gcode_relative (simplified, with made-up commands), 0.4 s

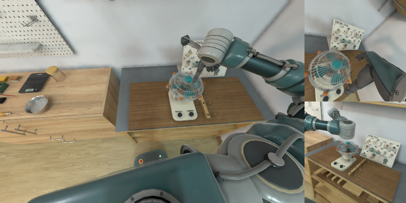R 422 -341 356, 2 -3 -100, 58 -82 4, 96, tips 15 -12 123, 24 106 124, 6 106 125, -10 40 66, -22 39 60. Base. Head -14 60. Camera 116 -21 724, 48 -11 -87, -23 -97 0

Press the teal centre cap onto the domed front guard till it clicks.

G91 G1 X-4.6 Y0.1 Z1.7
